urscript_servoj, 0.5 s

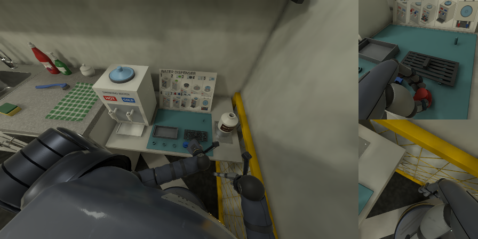R joints -14 14 -27 129 -2 -96 104, 326 -104 121, 6 58 -81, 36 -77 -53, 96, tips 15 -12 123, 21 106 124, 4 106 125, -13 107 122, -28 104 102. L joints 0 5 -45 93 -41 -81 123, 447 69 45, 42 -20 -88, -43 -90 0, 19, tips 15 -28 125, 24 -60 126, 7 -64 127, -10 -41 66, -21 -39 60. Torso joints 782. Base. Head 28 54. Camera 114 34 763, 52 28 -81, 47 -88 0
servoj([-0.2512, 0.2417, -0.4660, 2.2471, -0.0331, -1.6805, 1.8205]) # right
rq_move(0) # right
set_thumb([0.015, -0.012, 0.123]) # right
set_index([0.021, 0.106, 0.124]) # right
set_middle([0.004, 0.106, 0.125]) # right
set_ring([-0.013, 0.107, 0.122]) # right
set_little([-0.028, 0.104, 0.102]) # right
servoj([0.0084, 0.0815, -0.7797, 1.6161, -0.7103, -1.4084, 2.1414]) # left
rq_move(204) # left
set_thumb([0.015, -0.028, 0.125]) # left
set_index([0.024, -0.060, 0.126]) # left
set_middle([0.007, -0.064, 0.127]) # left
set_ring([-0.010, -0.041, 0.066]) # left
set_little([-0.021, -0.039, 0.060]) # left
set_torso([0.782])
set_base([0.000, 0.000, 0.0000])
set_head([0.4889, 0.9442])

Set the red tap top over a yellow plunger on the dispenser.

servoj([0.0044, 0.0830, -0.7702, 1.6951, -0.7024, -1.4587, 2.0849]) # left
rq_move(252) # left
set_thumb([0.016, -0.036, 0.122]) # left
set_index([0.023, -0.056, 0.124]) # left
set_middle([0.006, -0.059, 0.123]) # left
set_ring([-0.010, -0.041, 0.062]) # left
set_little([-0.020, -0.040, 0.055]) # left
set_base([0.000, 0.000, -0.0003])
set_head([0.4873, 0.9437])
